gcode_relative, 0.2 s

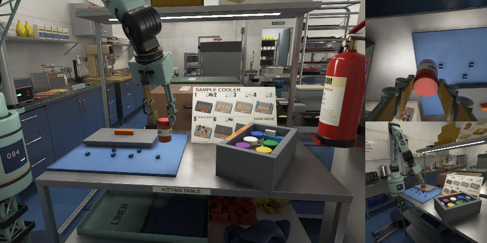R 812 -24 1070, 7 39 -92, -98 22 2, 53. Base. Camera 988 -861 1302, -12 95 -28, 99 12 -2

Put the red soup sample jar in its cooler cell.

G91 G1 X44.6 Y12.0 Z5.1 A0.2 B0.1 C-7.7 S44.3
